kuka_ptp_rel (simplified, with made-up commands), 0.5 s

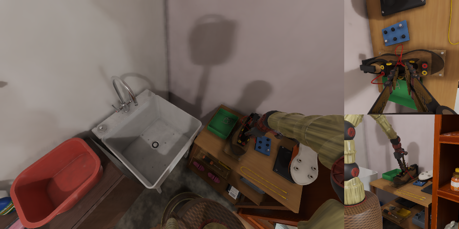R joints -9 3 32 100 -7 25 -74, 621 80 146, 35 0 -94, -94 1 -35, 21. Torso joints 160. Base. Head 39 54. Camera 33 238 841, 46 37 -81, 62 -78 0

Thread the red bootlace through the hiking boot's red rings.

PTP_REL {A1 0.21, A2 1.98, A3 1.14, A4 -0.76, A5 -0.59, A6 -2.37, A7 0.47}
